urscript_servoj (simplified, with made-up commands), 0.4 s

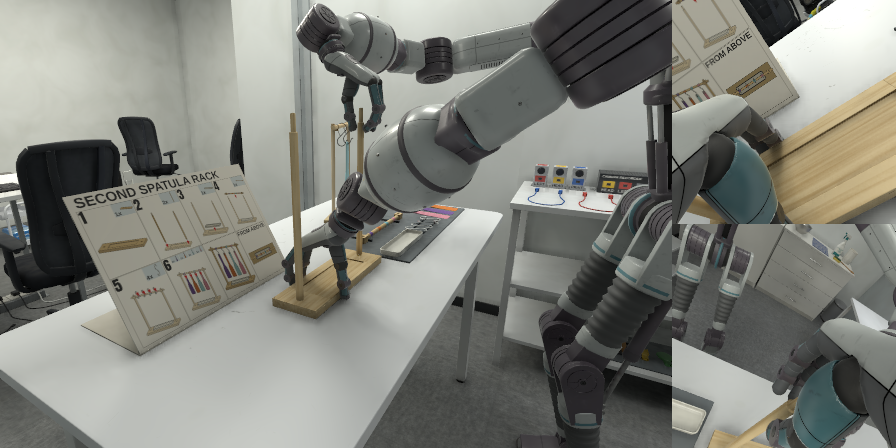R joints 91 9 -76 70 114 -102 -92, 634 128 366, -1 0 -100, -92 39 1, 29, tips 21 34 154, 34 83 155, 9 83 155. L joints 76 58 -102 93 36 -29 57, 682 329 19, 1 -1 -100, -97 23 -1, 107, tips 20 6 153, 30 -123 156, 6 -121 154. Torso joints 550. Base. Camera 420 1089 420, 27 -91 -30, -96 -28 -1
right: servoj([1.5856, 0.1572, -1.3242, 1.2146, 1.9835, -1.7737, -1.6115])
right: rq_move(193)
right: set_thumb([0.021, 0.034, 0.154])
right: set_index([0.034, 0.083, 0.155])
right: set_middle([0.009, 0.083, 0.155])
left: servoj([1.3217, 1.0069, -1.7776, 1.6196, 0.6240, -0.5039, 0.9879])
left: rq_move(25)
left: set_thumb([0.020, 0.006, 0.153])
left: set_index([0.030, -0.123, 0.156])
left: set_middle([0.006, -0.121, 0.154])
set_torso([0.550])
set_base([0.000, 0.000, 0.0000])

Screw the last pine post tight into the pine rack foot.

right: servoj([1.5875, 0.1560, -1.3228, 1.2127, 1.9828, -1.7750, -1.6118])
right: rq_move(216)
right: set_thumb([0.021, 0.040, 0.154])
right: set_index([0.034, 0.077, 0.155])
right: set_middle([0.010, 0.077, 0.155])
left: servoj([1.3297, 1.0000, -1.7894, 1.6086, 0.6509, -0.5048, 0.9718])
left: rq_move(58)
left: set_thumb([0.020, -0.010, 0.156])
left: set_index([0.030, -0.116, 0.158])
left: set_middle([0.006, -0.112, 0.154])
